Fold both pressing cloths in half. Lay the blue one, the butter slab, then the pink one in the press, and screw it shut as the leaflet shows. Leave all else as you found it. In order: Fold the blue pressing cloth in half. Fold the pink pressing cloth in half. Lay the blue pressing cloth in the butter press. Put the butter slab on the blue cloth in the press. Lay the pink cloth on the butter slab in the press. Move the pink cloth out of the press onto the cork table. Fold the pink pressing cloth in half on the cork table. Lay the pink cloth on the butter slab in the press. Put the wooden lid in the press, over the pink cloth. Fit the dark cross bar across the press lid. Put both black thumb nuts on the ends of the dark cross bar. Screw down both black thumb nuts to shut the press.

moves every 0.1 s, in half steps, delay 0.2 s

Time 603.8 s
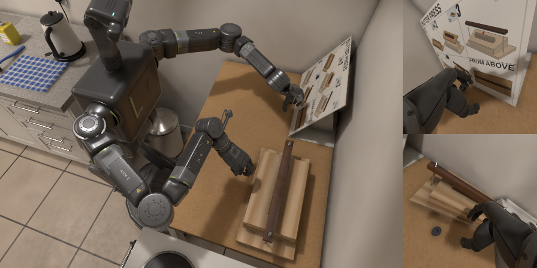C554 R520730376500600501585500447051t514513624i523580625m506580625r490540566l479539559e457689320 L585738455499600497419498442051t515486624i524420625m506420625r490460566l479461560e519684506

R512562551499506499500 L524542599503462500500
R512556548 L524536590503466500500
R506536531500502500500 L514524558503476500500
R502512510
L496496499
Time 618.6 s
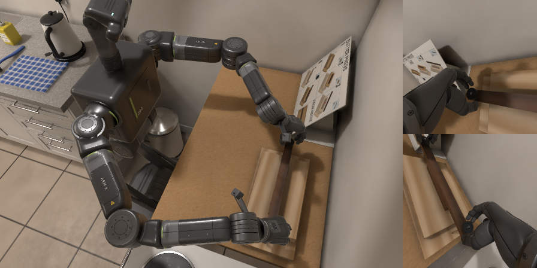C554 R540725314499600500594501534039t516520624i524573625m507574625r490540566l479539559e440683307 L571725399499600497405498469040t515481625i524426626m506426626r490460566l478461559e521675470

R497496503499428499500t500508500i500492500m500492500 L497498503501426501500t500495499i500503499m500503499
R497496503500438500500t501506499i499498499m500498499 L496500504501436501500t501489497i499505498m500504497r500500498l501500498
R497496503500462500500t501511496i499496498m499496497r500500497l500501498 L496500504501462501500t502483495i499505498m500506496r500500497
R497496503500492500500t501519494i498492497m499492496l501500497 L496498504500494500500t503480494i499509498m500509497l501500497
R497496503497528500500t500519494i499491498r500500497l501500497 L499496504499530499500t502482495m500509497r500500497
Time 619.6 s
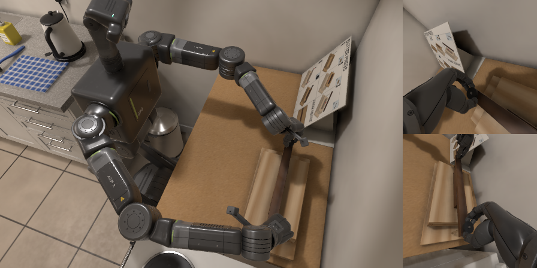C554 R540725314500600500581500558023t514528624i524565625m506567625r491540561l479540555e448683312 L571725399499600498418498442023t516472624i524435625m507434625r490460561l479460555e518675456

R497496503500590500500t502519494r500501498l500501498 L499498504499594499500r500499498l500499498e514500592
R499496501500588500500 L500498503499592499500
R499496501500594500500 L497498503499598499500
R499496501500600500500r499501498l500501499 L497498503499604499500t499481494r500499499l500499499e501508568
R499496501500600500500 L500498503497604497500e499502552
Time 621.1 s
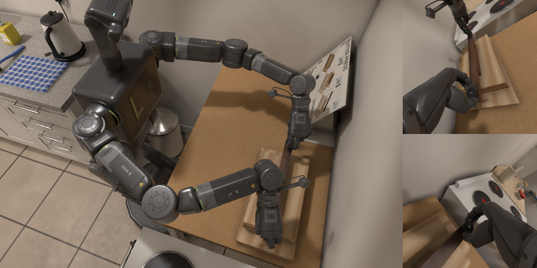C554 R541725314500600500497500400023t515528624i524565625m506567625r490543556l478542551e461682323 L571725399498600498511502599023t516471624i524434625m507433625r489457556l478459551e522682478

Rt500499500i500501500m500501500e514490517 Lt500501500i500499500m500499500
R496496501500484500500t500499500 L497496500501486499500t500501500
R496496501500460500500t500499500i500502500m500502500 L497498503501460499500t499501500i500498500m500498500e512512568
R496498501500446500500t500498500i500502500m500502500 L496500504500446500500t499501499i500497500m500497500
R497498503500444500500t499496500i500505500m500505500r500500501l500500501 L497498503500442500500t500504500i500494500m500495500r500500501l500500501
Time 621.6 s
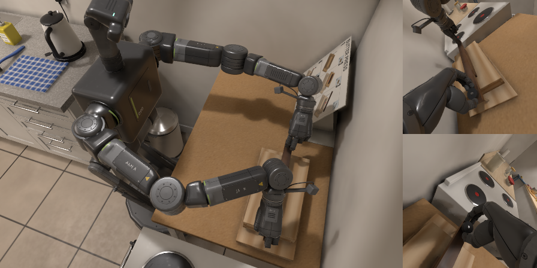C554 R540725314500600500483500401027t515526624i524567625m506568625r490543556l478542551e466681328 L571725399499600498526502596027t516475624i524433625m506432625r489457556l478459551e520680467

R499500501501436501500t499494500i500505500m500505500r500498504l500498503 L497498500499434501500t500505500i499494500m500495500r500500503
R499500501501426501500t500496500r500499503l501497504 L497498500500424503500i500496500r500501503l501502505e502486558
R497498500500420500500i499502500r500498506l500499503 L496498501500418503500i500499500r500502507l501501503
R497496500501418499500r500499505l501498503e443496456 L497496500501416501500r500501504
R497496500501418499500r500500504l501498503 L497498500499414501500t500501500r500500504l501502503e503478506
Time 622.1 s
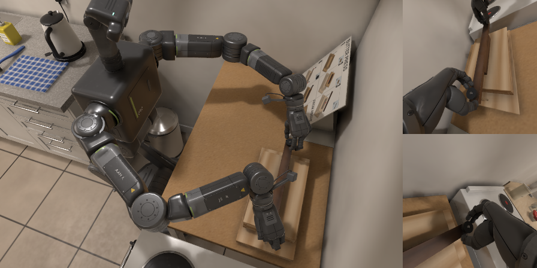C554 R540725314499600500538500408038t515520624i524573625m507574625r490542559l478540554e455682317 L571725399499600498469501595038t515479624i524426625m506426625r490458559l478460554e522681486

R499498501501418499500r500500503l501499503 L499498501499412501500r500500502l501502503
R499498501501412499500 L499498501500406503500r500500502
R499496501501404499500r500500502e460494478 L500496500501400501500r500500502l500500502
R497496500500404500500r500500501l500500501 L500496500501400501500r500500502
R499496499501408499500l500500501 L500496500501404501500
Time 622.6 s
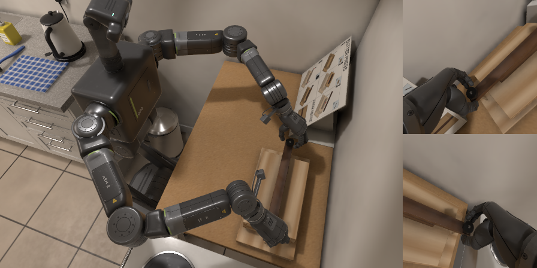C554 R540725315499600500591501459039t515520624i523573625m507574625r490541565l479539558e442682308 L571725399499600498411500546039t515480624i524426625m506426625r490459564l479462558e523675488

R500498500501410499500l500500501 L499498501500404503500
R500498503500410497500 L500498503500406503500e486498405
R499498504499408499500t500501500i500499500m500499500 L499500504503404503500m500501500
R500496503499416499500t500507500i500494500m500493500 L497498503503412503500t500494500i500506500m500507500
R500496503500424500500t500512500i500489500m500488500 L496500501501420504500t500489500i500511500m500512500
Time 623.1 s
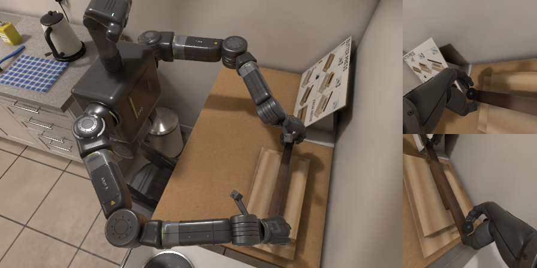C554 R540725314500600500593500537039t515520624i523573625m507574625r490541566l479539559e441683307 L571725399499600497406498465039t515480624i524426625m506426625r490459566l478462559e521673469

R499496504500430500500t500505499i500498499m500498499 L497498503500426503500t500489500i500511500
R497496506500442500500t501511497i500495499m500496498r500500498l500501498 L496498504501440501500t500497500i499501500m500501499r500500499
R497496506499466499500t501519494i499492497m499494496r500500497l501500497 Lt502490497i499501499m499504497r500500497l501499498
R497496503497500500500t501521494i499491498m499491497l501501497 L496500504500502500500t503482494i498505497m499507495
R497496503497534500500i499491498r500500497l501501498 L497498506499536499500t503482494i499508497m499509496r500500497l501499497e528496552
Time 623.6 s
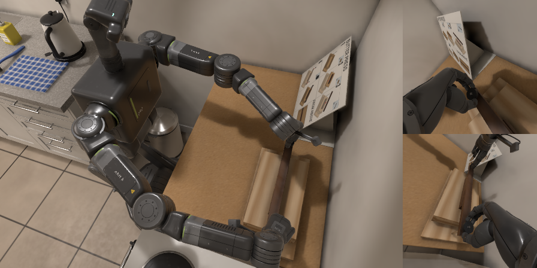C554 R540726314500600501556499583025t516527624i524567625m506567624r490541565l479539558e457681319 L571725398499600498445498417026t514474625i524433626m507432626r490459566l478461559e513674445

R499496504497558500500t501520494r500500497l500500498e434512450 L497498506499560499500t503481494i499511497m500512496r500500497
R499496504500570500500i499490498l500500498 L497496506499572499500m500511497l501500498
R497496503500578500500r500500497l500500498 L499496504499580499500t500482494m500510497r500500497l500500498
R497496503501586499500m500492497l500501498 L500498503499590499500i498511497m500509497l500500498e525494592
R497496503500590497500 L499498501499594499500
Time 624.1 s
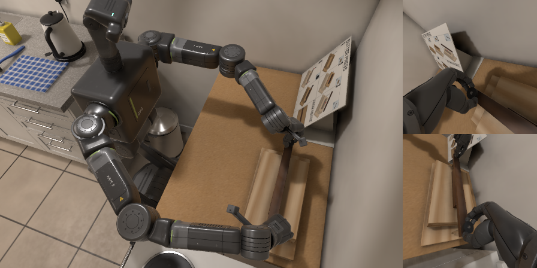C554 R540726314499600500583501556024t515528624i524566625m506566624r490540560l479540554e448683312 L571725399499600498416498445023t517472624i524433625m506434625r490459561l479460555e518674457

R500496503500588500500t503520494i498491497r500501498l500501498 L497496503499592499500t499481494r500499497l500499498
R500496503500588500500 L497496503499592499500
R499496501500592500500 L497498503499596499500e504506573
R499496501500598500500r499501498l500501499 L497498503497600497500r500499498l500499498e502500561
R499496501500596500500 L499496501497598497500
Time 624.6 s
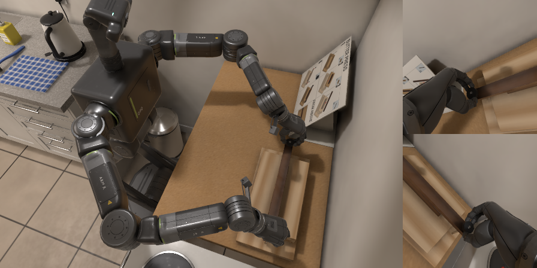C554 R540726314500600500598500482024t514528624i524566625m506567624r491541557l479541552e438681306 L571725399499600499403499523023t516472624i523433625m506434625r490458558l478459552e522674480

R499496501500590500500 L500496503496590499500
R499496501500584500500 L500496503497586500500
R499496501500584500500 L499496501499586499500
R497496500500582500500 L499496501497586497500
R497494500499580501500 L499496501497582497500
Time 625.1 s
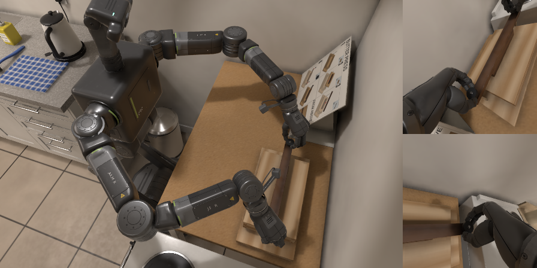C554 R540726314500600501557500418023t515528624i524566625m506567624r490542556l478542551e448680311 L571725399499600499450501586023t516472624i523433625m506434625r490458556l478459551e522677490

R497494500499572501500 L499496501499574499500t499481494r500499500
R497496500499564501500e552492550 L499496501500566497500
R496496501500558500500 L499496501500562497500
R496494501500554500500 L497496500500558497500
R496496501500534500500 L497496500499538499500
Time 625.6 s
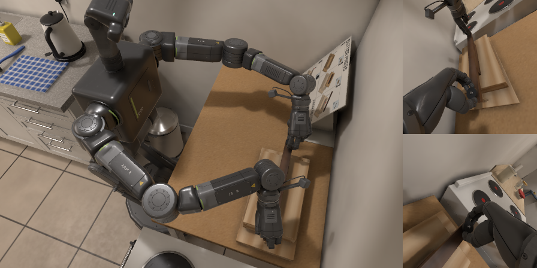C554 R540726314500600500496500400023t515528624i524566625m506566624r490542556l478542551e462681323 L571725399499600498512502599023t516472624i523433625m506434625r490457556l478459551e522681478

L496496501
hold
hold
R496496501500500500500
hold
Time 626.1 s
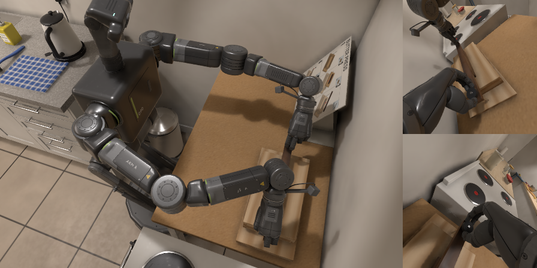C554 R540726315500600500476500403023t516528624i524567625m506566624r490542556l478542551e467680329 L571725399499600497534503594023t516472624i523433625m506434625r490457556l478459551e520679466

hold
Lt498481494
Rt501517495m500494498r500501500 Lt498484496i499509498m500508498
R497496500t500507498i499496499m500497499 L494496497504500499500t499493498i500504499m500503499
Rt500499500i500501500m500501500r500499500 L493496493506500497500t501500500i500499500m500499500
R497494500500482500500t500499500m500501500r500499500 L494496494506484497500t500501500
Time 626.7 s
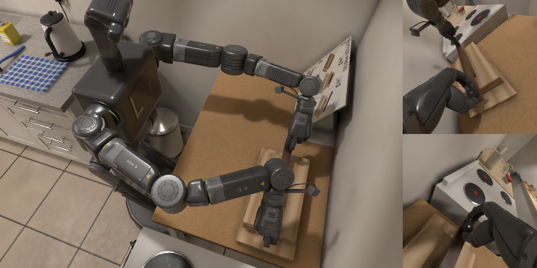C554 R540726315500600500475500403023t516528624i524567625m506566624r490542556l478542551e467680329 L571725399499600497534503594023t515472624i523433625m506434625r490457556l478459551e520679466

R497494500500462500500t500499500i500502500m500502500 L494496497504462499500t500501500i500497500m500498500
R497496500500450500500t500498500i500502500m500502500 L496498504503448500500i500497500m500497500
R497498500500446500500t500496500i500505500m500505500 L494498506500444500500t500502499i500495500m500494500
R497498500500440500500t499494500m500505500r500498503l500499501 L496500504499438499500t501503500m500494500r500500503l501502503
R497498500501430499500r500499506l501498505e448498453 L497498503499428499500t501504500i500497500r500501504l501502505e504488562
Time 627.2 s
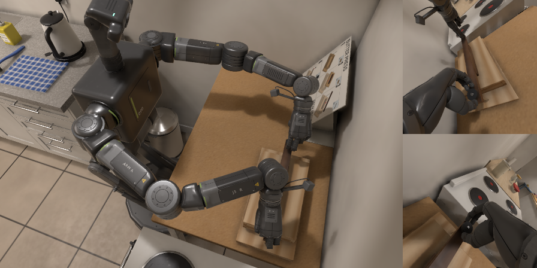C554 R540725314500600500496500400029t516525624i524569625m506569625r490542556l478542551e463680324 L571725398500600501513499599030t514477624i524431625m506432625r490457556l478459551e522681474

R499498501501420499500t499498500m500502501r500499505l500498504 L499498501499418499500r500504505l500501504
R499498501500418500500i500501500l501499506 L499496501500416500500t500501500i500499500r500502505l500501505
R497498500500418500500r500500502l500499504 L497498500500414500500r500500504l500500504e500486508
R499496501501418499500r500500502l501499504 L497498500500412500500r500499503l501500504
R499496501503412500500r500500502l500500502 L499498501499406499500r500500502
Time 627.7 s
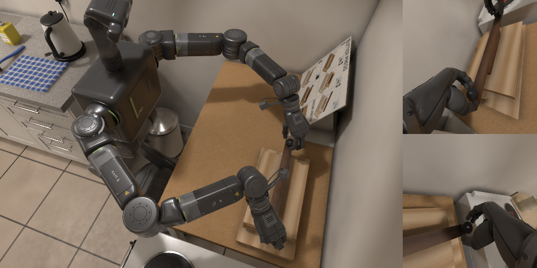C554 R540725314500600500555500417039t515520624i524573625m506574625r490540562l478540556e450680313 L571725399500600501452499588039t516480624i524427625m506426625r490460562l478461556e522678488

R499500501501406501500r500500502e460494478 L499496501499402499500
R499498499500404500500r500500502 L500496500499400499500r500501501e499484435
R499496499500408497500r500500502 L500498500500402500500
R499496501501412499500 L500496500501406499500
R499498501501412499500 L497500503501406499500
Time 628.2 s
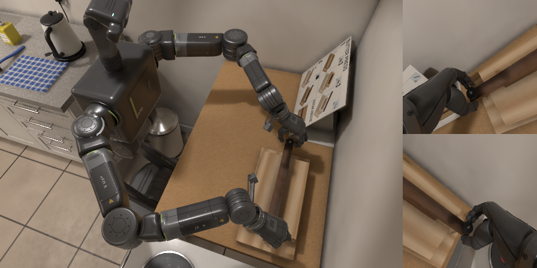C554 R540725314499600500598501480039t515520624i524574625m506574626r490540565l478539559e439680306 L571725399500600500403500525039t515480624i524427625m506426625r490460565l479461560e523675481

R500496503500412500500 L497498503500408500500
R499498504500414500500t500505500i500495500m500494500 L499498504500412500500t500496500i500504500m500505500e473500401
R499496504499422499500t500511500i500490500m500489500 L499498504500422500500t500490500i500510500m500511500
R499496504499432499500t500506500i500494500m500494500 L499498504500430500500t500489500i500511500m500511500
R499494504499438499500t500506499m500498499r500500499 L497498503500434500500t500498500i500501500m500501499
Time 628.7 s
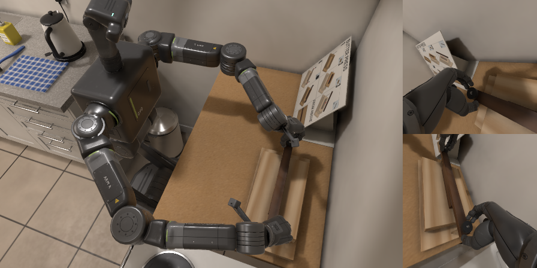C554 R540725314499600500585500553037t515521624i524573625m506573626r490540566l478539559e446683310 L571725398500600500415500448037t515480624i524427625m506427625r490460566l479461560e519675459

R496496504500458500500t501511496i499495498m500496497r500500497l501500498 L494498503500456500500t501491498i499501499m500502498r500499498l500500498
Rt502519494i498491497m500492496 L494498503500484500500t503483495i499504498m500506496r500500497
R497496503499518501500r500500497l501500497 L497498506500520500500t502482494i499508497m500509496l501500497
R497496503497546500500t501519494i499489497m500491497r500500497e443510456 L497498506500548500500t501482494i499510497m500512496r500500497
R496494504499564499500l501500498 L497496506500566500500r500500497l501500498
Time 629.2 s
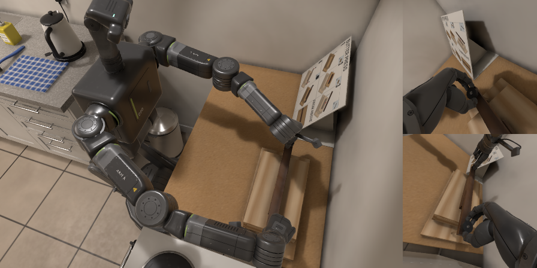C554 R541725314500600501555499584024t516528624i524568625m506567625r490540564l479539558e459680320 L571725398500600501446500416024t515472624i524433625m506432625r490460564l479461558e511675442

R496496504500570500500r500500497l500500498 L497496506500574500500t500482495m499510497l500500498e535492584
R497496503500578500500l500500498 L497498503500582500500r500500497l500500498
R497496503500586500500 L497496503499590501500l500500498
R497494503500588497500t505518495r500501497l500501498 L499496504500592503500
R499496504501588499500 L499498504499592501500t499482494r499499498l500499498e514498580
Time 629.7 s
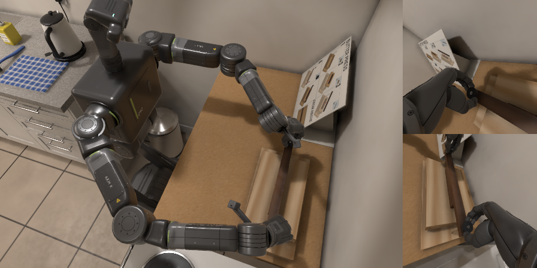C554 R540725314499600500589501545023t513529623i525567625m506566625r490540560l479539555e443682309 L571725398501600501410501457023t516472624i524434624m506433625r491460560l479461555e520674462

R500496503500590500500 L497498503500594500500
R500496503500596500500r500501499l500501498 L497498503499598501500
R500496503500598500500 L497498503499602501500r500499499l500499498e502504558
R500496503500594500500 L499496501499598501500
R500494503500588500500t505519494r499501499 L499496501499592501500
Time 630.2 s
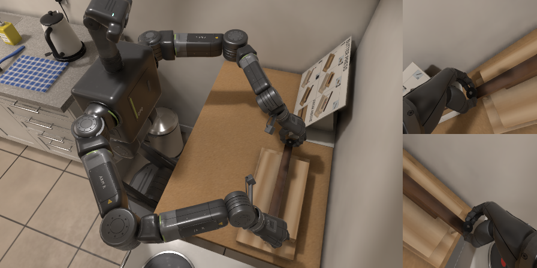C554 R540725314499600500595501469023t514529624i525567625m506566625r490541557l478541552e439679306 L571725399500600502407499535023t515471624i524434625m506433625r490459557l479459552e523675483

R500494503500586500500 L499496501497588500500t500483495m500511496r500499499
R500494500499584501500 L499496501497586500500
R500494500499584501500 L499496501499584501500
R500494500499580501500 L499496501500582500500
R500494500500572500500e557494553 L499496501500574500500
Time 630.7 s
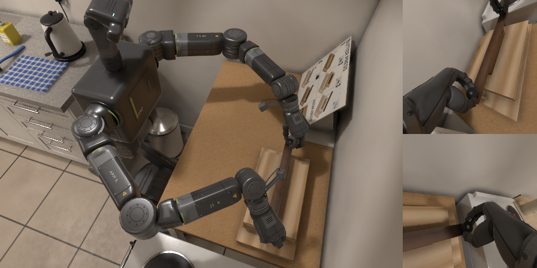C554 R540725314500600500547500412023t514528624i524567625m506565624r490542556l478541551e451679314 L571725399500600501460499592023t515471624i524434624m506433625r490458556l478459551e522679488

R500494500500566500500 L497496500500568500500
R499494499500562500500 L497496500500564500500
R497494500500550500500t503511497i499496499m500496499 L497496500499550499500t500490497i499504499m500505498
R499494499500528500500t501500500i500501500m500499500 L497496500500530497500t500499500i500499500m500499500
R499494499500498500500t500499500m500501500 L497496500501498499500t500501500
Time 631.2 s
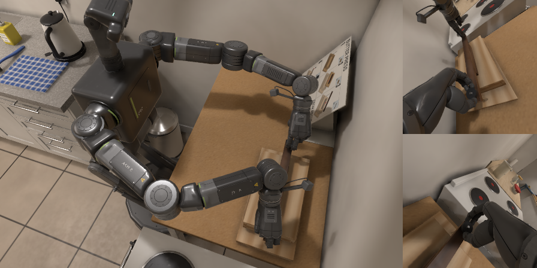C554 R540725314500600500488500401023t514528624i524566625m506565625r490542556l478541551e465679326 L571725399499600501522499598023t515472624i524435624m506434625r490458556l478459551e521680471

R497496500501470501500t501499500i500502500m500502500 L497496500501468499500t500501500i500498500m500498500e509508554
R497498503501450501500t501499500i500503500m500502500 L497498503501448499500t500501499i500497500m500497500
R497498503501442501500t501499500i500503500m500503500 L496500504500440500500t500501499i500497500m500497500
R496498501500438500500t501495500i500505500m500505500r500500503l500500502e453498454 L496500501499434499500t500505500i500494500m500495500r500500503l500500502
R497498500500430500500m500505500r500499504l500499503 L496498501499426499500i500496501r500501504l500501503e504484562
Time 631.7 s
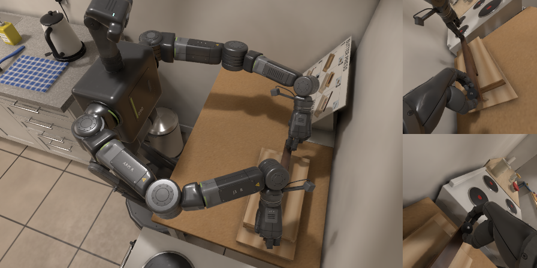C554 R540725314500600500495500400028t514525624i524569625m506568625r490542556l478541551e463679324 L571725399500600501515499599028t515475624i524432625m506432625r490458556l478459551e522680474

R497498500500422500500r500498508l501498506 L497496500499418499500r500503505l501502506
R496498501501418501500m500502500r500499506 L499498501500416500500m501499500r500501506l500501504
R496498501501418499500l500500503 L497498500500416500500i500499500e500482508
R499498501501418499500r500500502l500500502e449500467 L499496501499414499500r500499503l500500502
R499500501501412499500r500500502l500500502 L499498501499406499500r500500502
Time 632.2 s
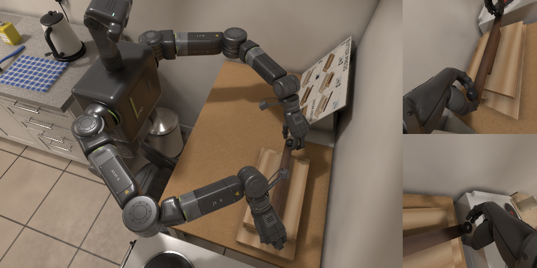C554 R540725314499600500555500416038t515520624i524573625m506573625r490540563l479539556e450679312 L571725399500600502452499588038t515480624i524427625m506427625r490460562l479460556e522676488

R499498501500406500500e457494478 L500496500499400499500
R499498499500406500500 L499498499499400499500r500500501l500500502
R499496499501410499500 L500496500500404500500
R500498500501410499500l501500501 L500498503500404500500
R499496501500410500500 L500498503500406500500e485498410
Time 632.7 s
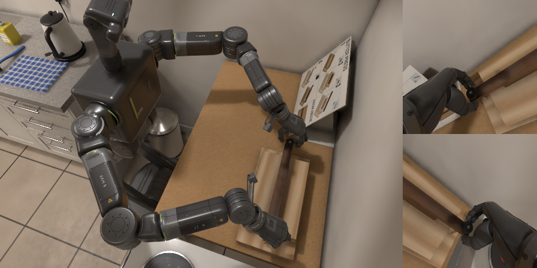C554 R540725314499600500598501479039t515520624i524574625m506574625r490540566l478539559e439679306 L571725399500600501403500526039t515480624i524426625m507427625r490460565l478460558e523673481

R499496504500410500500 L497498503500408500500l501501500
R500496506500414500500t500505500i499496500m500495500 L497498503500412500500t500496500i500505500m500504500
R499498504499424499500t500511500i499491500m500490500 L497500503500420500500t500490500i500511500m500510500
R499498504499432499500t500511500i500489500m500489500 L497498503500430500500t500489500i500511500m500511500
R499496501500438500500t500502499i500500501m500499499 L497498503500436500500t500495499i500502499m500502499
